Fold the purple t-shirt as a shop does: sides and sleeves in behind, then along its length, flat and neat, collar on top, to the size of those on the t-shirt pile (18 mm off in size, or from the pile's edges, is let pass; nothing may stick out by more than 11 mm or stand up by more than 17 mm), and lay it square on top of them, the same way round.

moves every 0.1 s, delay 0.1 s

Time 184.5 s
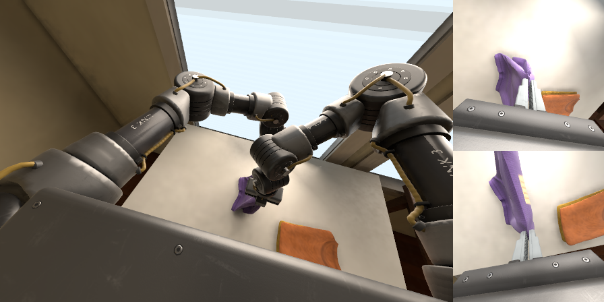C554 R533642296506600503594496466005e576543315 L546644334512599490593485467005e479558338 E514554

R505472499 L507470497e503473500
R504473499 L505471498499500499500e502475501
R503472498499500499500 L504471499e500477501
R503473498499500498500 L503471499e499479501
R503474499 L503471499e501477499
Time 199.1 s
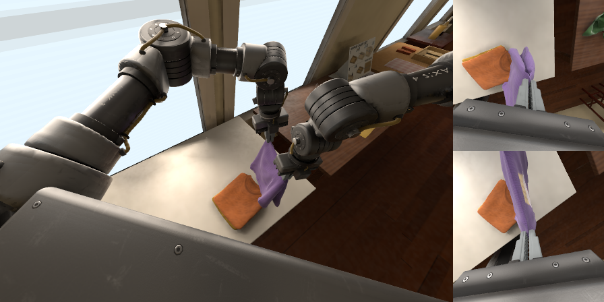C554 R552616308503600506597496522005e605521302 L543616348522598500595479522004e467536342 E514554

R517500519500483501500 L494500511500483499500
R516500519500483501500 L494500510500483499500
R515500518500483501500 L494500509501484499500
R513500517500484501500 L495500508501485499500
R512501516500486501500 L495501507501486500500
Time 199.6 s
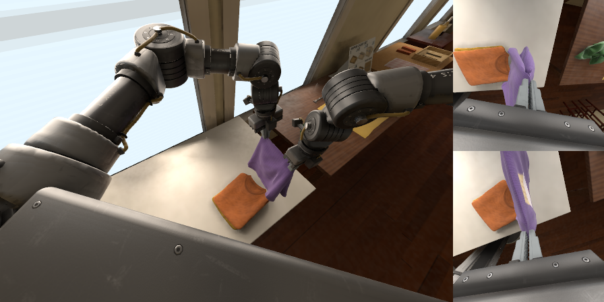C554 R559616317500600506588497548005e614523298 L540616353523597506585477547004e464538343 E514554

R511504516500488500500e505502497 L496504506500487500500
R511508515500489500500e504504498 L496508505500488499500
R509511513500490500500 L497512504501490499500
R506513510500492501500 L497514504501493499500
R503514505 L499515502501496500500
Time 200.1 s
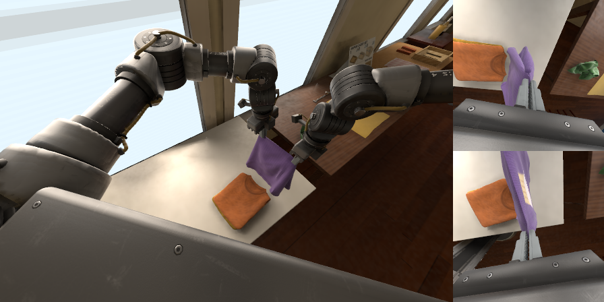C554 R564619324498600505577498564005e616525297 L538619355522597512574475562004e464541343 E514554

R501515502500498501500 L500515501
R500514500 L501513499
R500512499499500501500 L500512499500500499500
R500510499 L499509499
R500507500 L499507500501500499500
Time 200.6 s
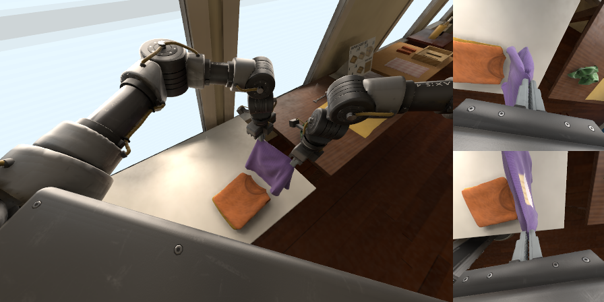C554 R565625325496600504576500566005e617531298 L538625355522597513573475564004e463546344 E514554

hold
hold
hold
hold
hold
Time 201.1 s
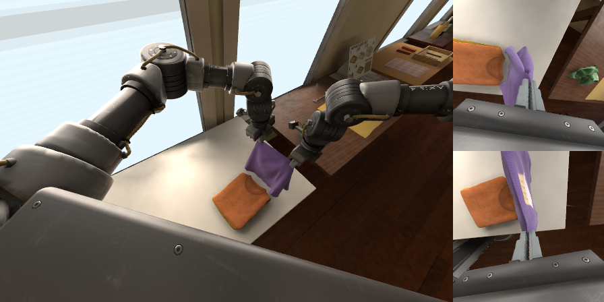C554 R565627325496600504576500565005e617531298 L538626355523596513573474564004e463546344 E514554

hold
hold
hold
hold
hold
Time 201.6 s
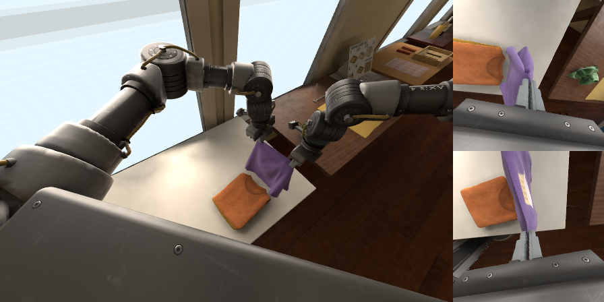C554 R565626325496600504576500565005e617531298 L538626355523596513573474564004e463546344 E514554

hold
hold
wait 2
R498505498 L498504499
R496509497 L497508498
R494512495 L495512497499500500500
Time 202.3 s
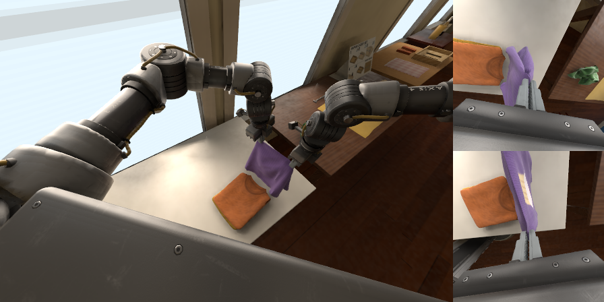C554 R564628324496600504576500565005e616533299 L538628355523596513573474564004e463547344 E514554

R493511495 L494511496
R491510493 L492509495
R489508491 L491508493
R487506489 L489507491
R485505487 L487506488e489500503
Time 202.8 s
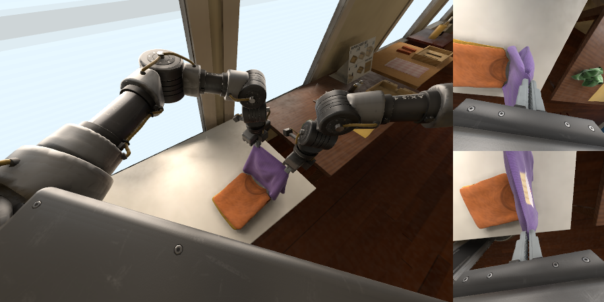C554 R560633321496600504576500565005e614536301 L534632352523597513573474564004e460550345 E514554

R483506485e487502508 L485505487e487500503
R482506484e484503509 L483504486
R482506484 L483505485
R482509484 L482507485
R483509486500500499500 L483508485
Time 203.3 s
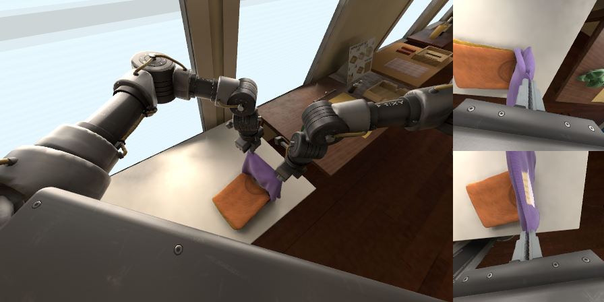C554 R552636314497600504576500565005e608539305 L527635346523596513573474564004e453552346 E514554

R484510487 L484509486
R484513486501500499500 L484512486
R485514486 L484513486
R485515486501499499500 L484514486
R485515486 L484515486
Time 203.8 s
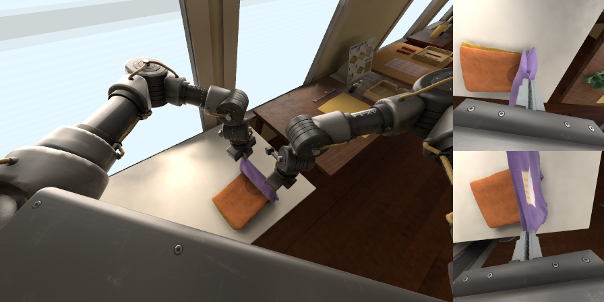C554 R545642308498600505576498565005e599544309 L519641339523596513573474564004e447556346 E514554

R485516487501500499500 L484516486
R484516487 L484516486
R484516486501500499500 L484517485
R485516486 L485516486
R485516486501500499500 L485517487
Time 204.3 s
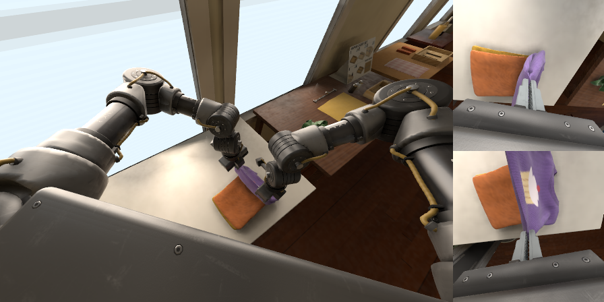C554 R537650301499600506576496565005e589552312 L512648333523597513573474564003e442563346 E514554

R485516487501500499500 L485517486
R485516488502500498500 L485517487
R485516487 L484517487
R486516488 L484516487
R487516488501500499500 L485517486e490513497
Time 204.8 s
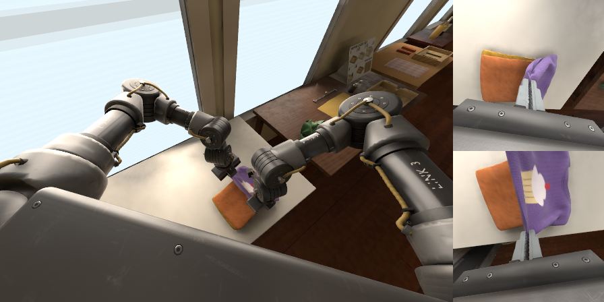C554 R531657295501600508576494565005e577560314 L505656327523597513573474564003e437570344 E514554

R487516488 L486516487e490512497
R486516487501500498500 L486516487e490513496
R486515488501500498500 L486516488e489514496
R486514488 L486516488
R487514489501500499500 L486515489
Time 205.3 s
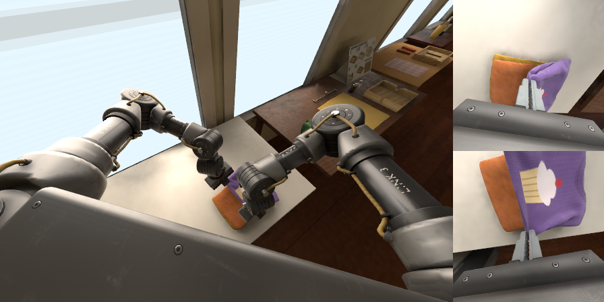C554 R524665290504599510576491565005e566568313 L498664321523597513573474564003e433576343 E514554

R488514489501500499500 L487515488
R488514489 L488514488
R488513489501500499500 L487514489
R489512490501499499500e479510495 L488513490
R489512491 L488513490
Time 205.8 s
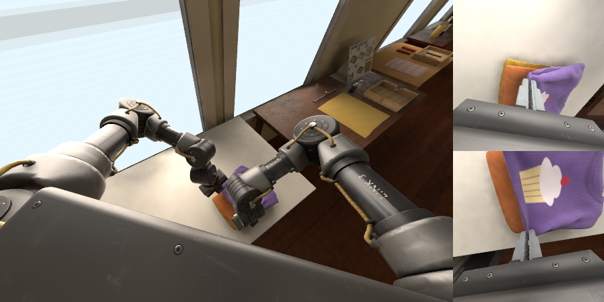C554 R519671285506599511575489565005e556575311 L492671316523597512573474564003e427582340 E514554

R490511491501500499500 L489512491
R490511491 L490512491
R491510492501500499500 L492510492
R492510493 L491510492
R493509493 L492509493
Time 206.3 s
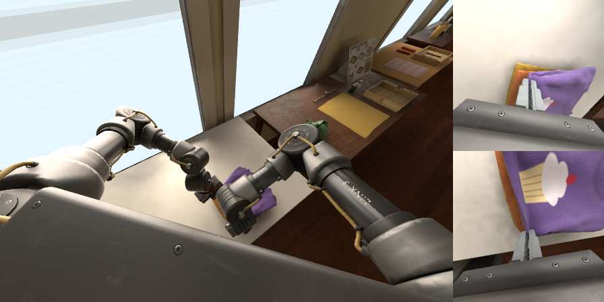C554 R514677281507599512575487565005e549580309 L488676312523597513573474564003e422588337 E514554

R494507494501500500500 L493508494
R496505496 L496505496
hold
hold
hold
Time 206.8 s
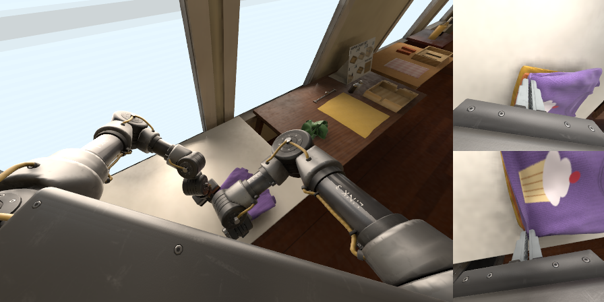C554 R513679280507599513575486565005e547582307 L486678310523596513573474564003e420590335 E514554

R501494501499500500500 L501494501
R502487502 L502489503
R503482504499500501500 L504483504500499501500
R504481504 L504482504
R505480504499500501500 L505480504499500502500e516480512
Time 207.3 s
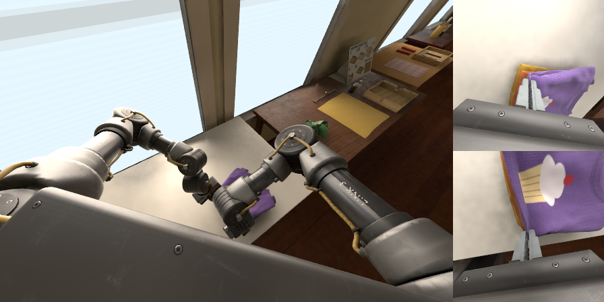C554 R514673281506599512575487565005e549578309 L487673311522597513572475564003e423586338 E514554

R505479504499500501500 L505479505e514478511
R505477505498500501500 L505477505e514476511
R505476506 L505476505499500501500
R505474506498500502500 L506474505
R506473506e513474507 L506473506499500501500
